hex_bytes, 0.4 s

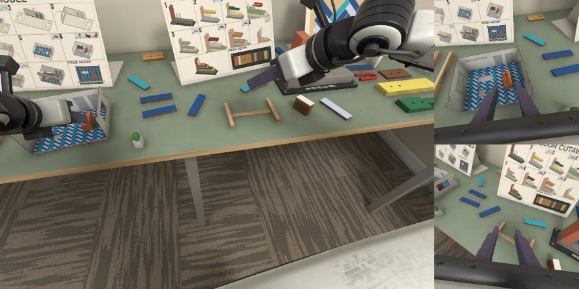R 108 283 439, -42 69 59, 82 0 58, 40. L -387 369 382, -17 72 67, 97 0 25, 42. Base. Camera 450, 0 78 63, 100 0 0

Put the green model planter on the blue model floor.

800800800800800800B0D583A4850F7A479E86EAC0800800800
